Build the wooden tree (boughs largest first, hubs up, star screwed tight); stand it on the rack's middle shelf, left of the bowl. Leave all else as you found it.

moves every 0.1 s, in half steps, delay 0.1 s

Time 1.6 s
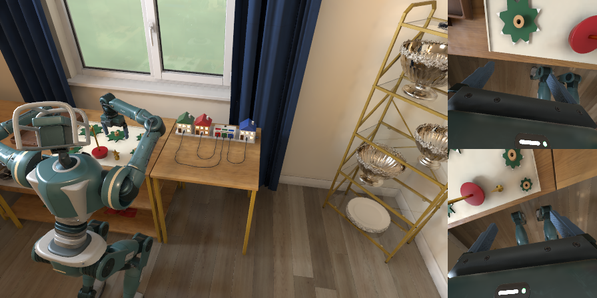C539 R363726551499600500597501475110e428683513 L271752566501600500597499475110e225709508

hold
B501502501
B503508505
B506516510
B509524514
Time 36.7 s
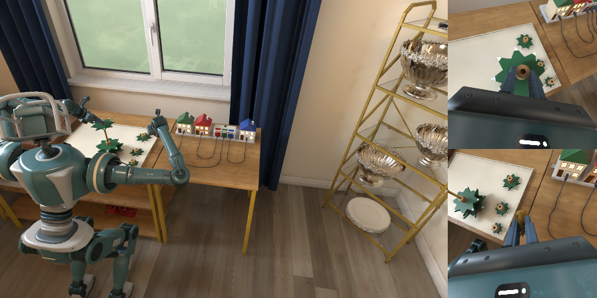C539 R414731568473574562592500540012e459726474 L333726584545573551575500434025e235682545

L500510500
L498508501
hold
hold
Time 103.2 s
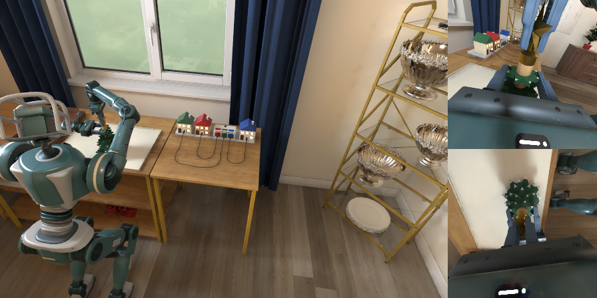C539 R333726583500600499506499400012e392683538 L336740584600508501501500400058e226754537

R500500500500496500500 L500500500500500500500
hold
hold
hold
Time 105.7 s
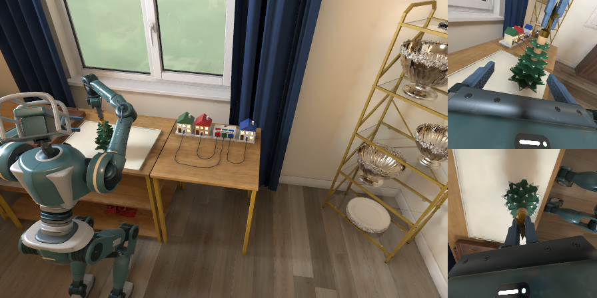C539 R333716583500600500532500405012e389680536 L298733588593523527528499404110e201737517

R495472498500462500500 L454478519490460522500
R492472497500462500500 L453478517489460520500
R488476497501460502500 L454476519487460519500
R485480496500460500500 L452476520485458520500
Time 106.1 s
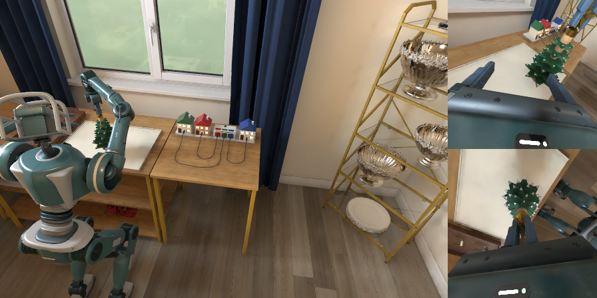C539 R332711583500600500558500418012e386679536 L289728592577540550555499416110e197724512

R482484495500462500500 L453476517484458518500
R480488494500462500500 L453474517483458516500
R477490493500462500500e481488491 L452474515482458515500
R478494495500464500500e481486491 L452474515480460514500
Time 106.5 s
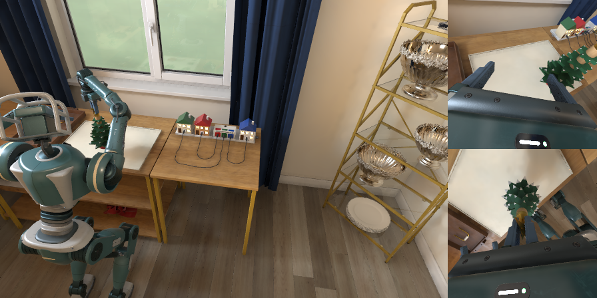C539 R328709582500600500578500438012e383679536 L279723596554555564577499436110e197721514

R475494494500462500500e479492492 L451474513480460514500
R475496494500462500500 L453474512479458512500
R478494495500462500500 L455474512478460510500
R482494495500468500500 L458474510484470507500
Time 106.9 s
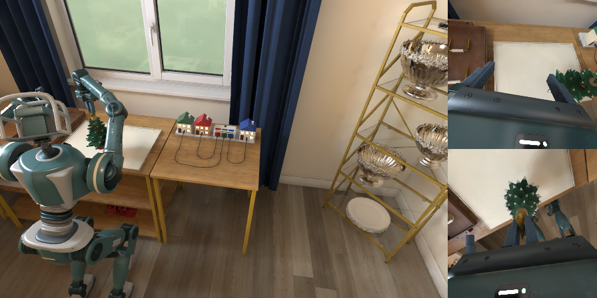C539 R323709581500600500592500461012e378677535 L269718599529568567592499462110e201720523

R485496496500476500500 L464478508489480505500
R492496497500486500500 L477488504
L492496501
R502494499
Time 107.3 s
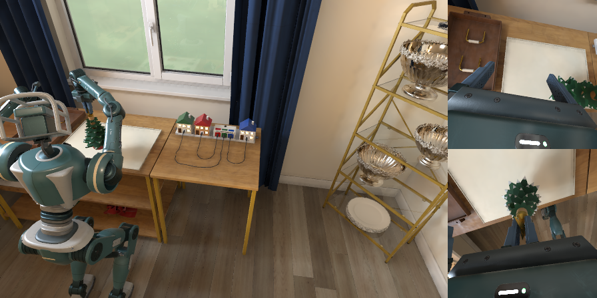C539 R320709581500600500597500476012e375678535 L263714600519573565596499474110e204718528

L502498499500500500500
hold
hold
L500500500
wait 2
R500496500 L499496498
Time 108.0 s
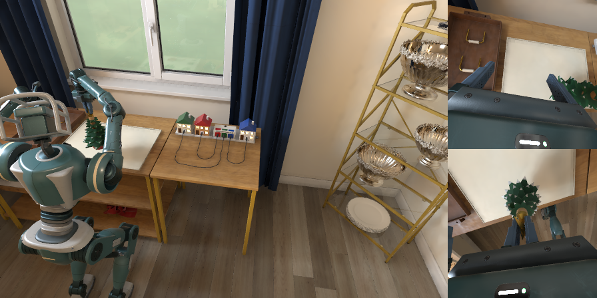C539 R320709581500600500597500476012e376678535 L263714600519573565596499474110e205718528

Re503492503 L499490498e499488498
R499498498e509486505 L500480500e499478498
Re511480506 L502474499e499472498
Re511480506 L502470499e500468500
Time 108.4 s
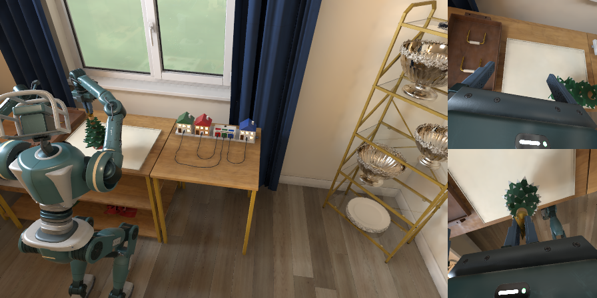C539 R320709581500600500597500476012e377677536 L263711600519573565596499473110e204716528

Re512476508 L499464498e500464500
Re513476509 L499462498e500460500
Re513474509 L500458500e500458500
Re512474508 L500458500e500458500
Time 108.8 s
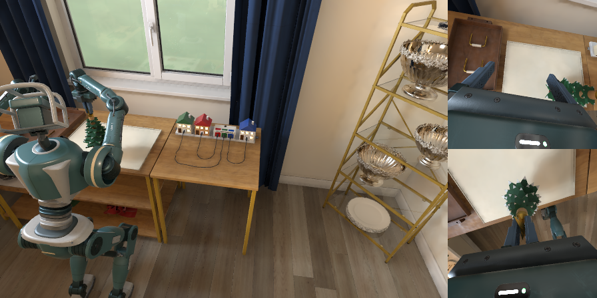C539 R320709581500600500597500476012e380672537 L263704600519573565596499473110e204708528

Re510474507 L500460500e500458500
Re510476507 L499462498e500460500
Re507478506 L499464498e500464500
Re504480505 L499470498e500470500
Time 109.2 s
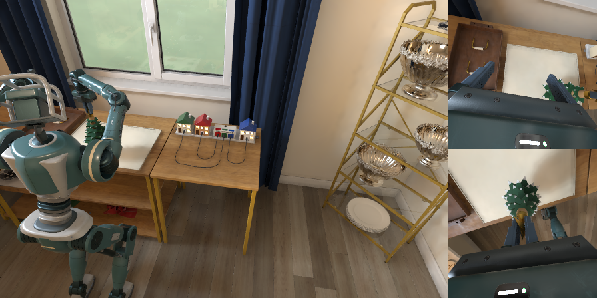C539 R320709581500600500597500476012e382667539 L263695600519573565596499474110e204700528

R499494498e503484503 L500476500e500476500
Re503488501 L500484500e501484502
R502494499 Le500494500
hold
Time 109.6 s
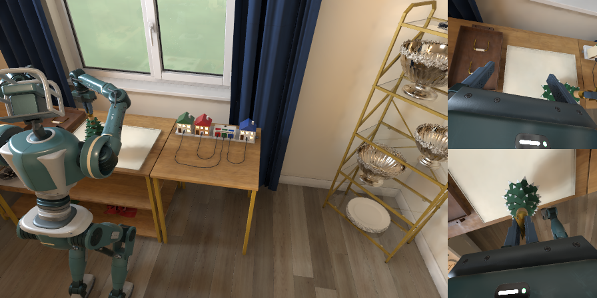C539 R320709580500600500597500476012e383664540 L263691600519573565596499474110e204695528

hold
hold
B500499497
B501495490
L502498499 B501491480
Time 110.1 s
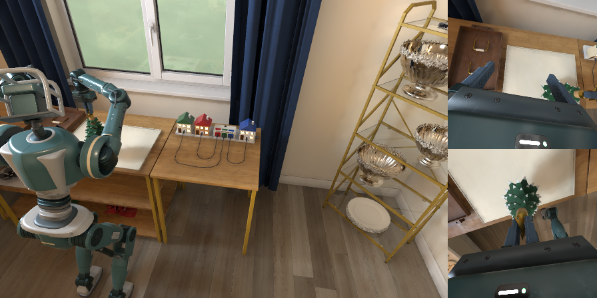C539 R321709580500600500597500475012e384664540 L263691601519573565596499473110e205695528

B502486469
B502482459
B502478451
B502474443
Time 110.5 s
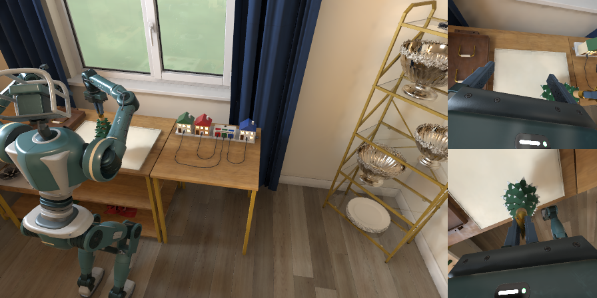C539 R339709580500600500594500466012e395664534 L283691606526573563593499464110e216695538

L501498497 B502471436
B502468429
B502467425
B503465420
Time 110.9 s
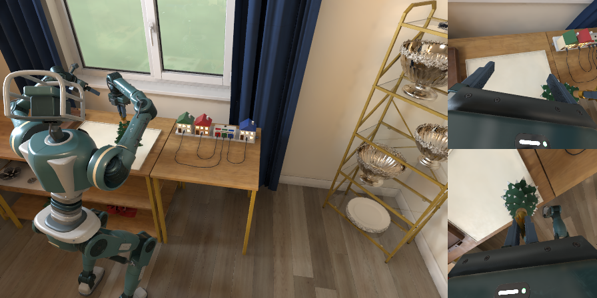C539 R373709574500600500586500449012e418664519 L323691609537573557585499447110e242695555

B503463417
B502462416
B502462415
B502463417
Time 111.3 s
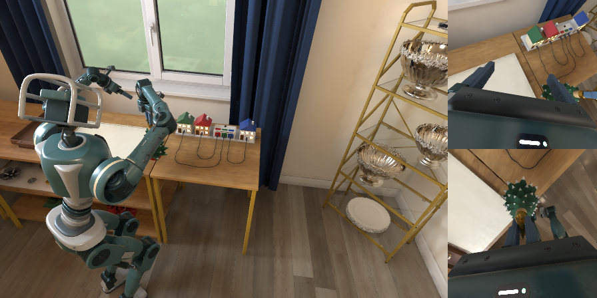C539 R413709557500600500571500430012e444664493 L374691603549573546569499428110e281695569

B502463419
B502464421
B503466425
B503469430
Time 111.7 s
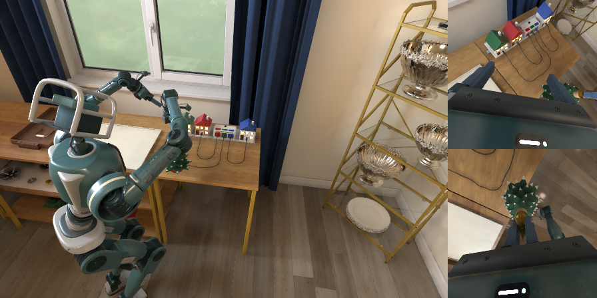C539 R447709531500600500553500415012e462664462 L420691585559573534551499414110e323695574

B502472437
B502476444
B502480454
B502483462
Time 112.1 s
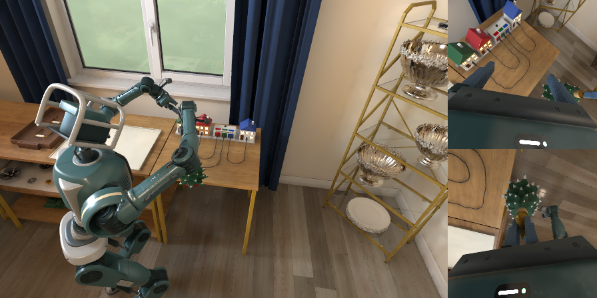C539 R469709507500600500537500407012e472664435 L451691565564573523535499406110e355695571

B501487471
B501491481
B500496491
hold
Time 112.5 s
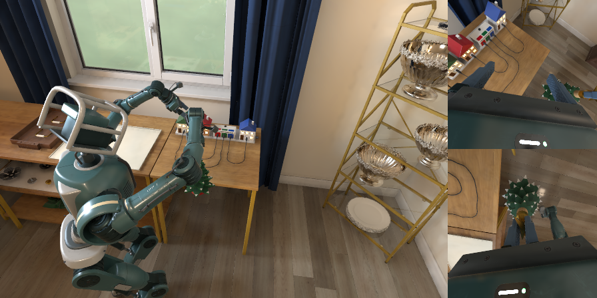C539 R476709496500600500530500405012e474664422 L463691555565573518528499404110e371694568

hold
hold
hold
hold
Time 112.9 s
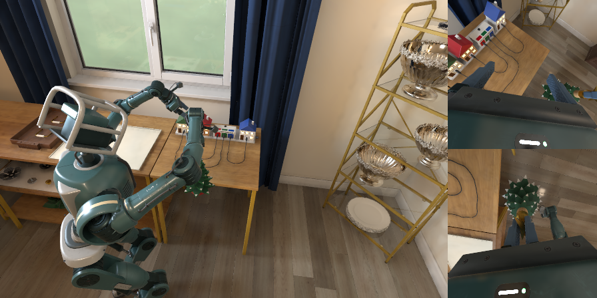C539 R476709496500600500530500405012e474664421 L463691555566573518528499404110e371694568

B502499500
B505498500
B510495499
B515493499
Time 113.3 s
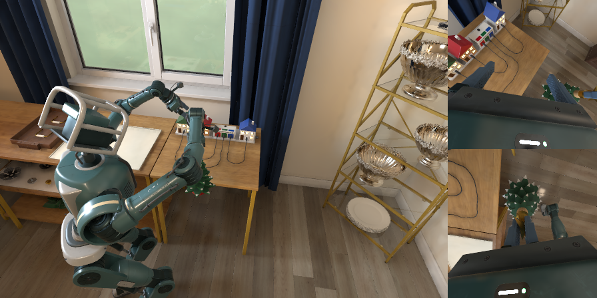C539 R477709496500600500530500405012e475664421 L464691555566573518528499404110e372695568

B519490499
B524488499
B528486498
B533484498
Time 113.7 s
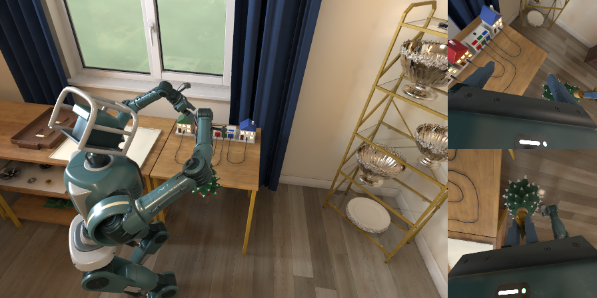C539 R487709495500600500529500404012e484664420 L474691554566573518527499404110e381695567

B536482497
B541480497
B544479497
B547477497
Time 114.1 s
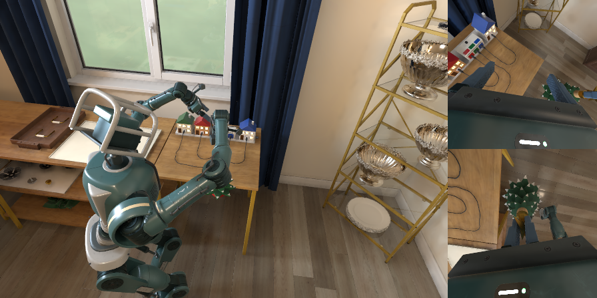C539 R505709493500600500529500404012e500664418 L493691553566573517526499404110e398695566

B551475497
B554473497
B557472496
B559471496
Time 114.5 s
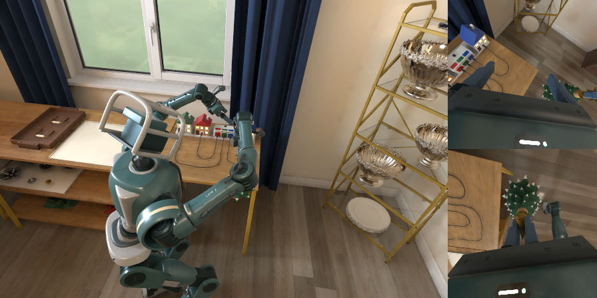C539 R530709490500600500528500404012e523664416 L518691550566573517526499403110e423694565

B562470496
B563469496
B566467496
B567467496
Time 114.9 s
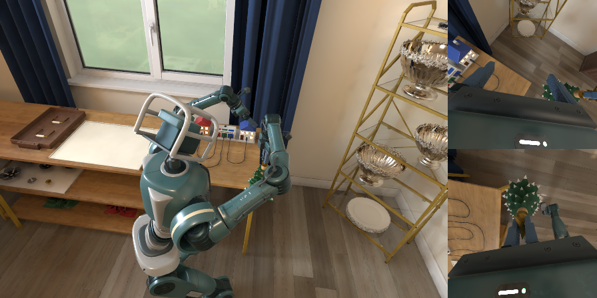C539 R560709487500600500527500404012e552664413 L548691547566573516524499403110e453694563

B569466496
B568466495
B569466495
B571465495
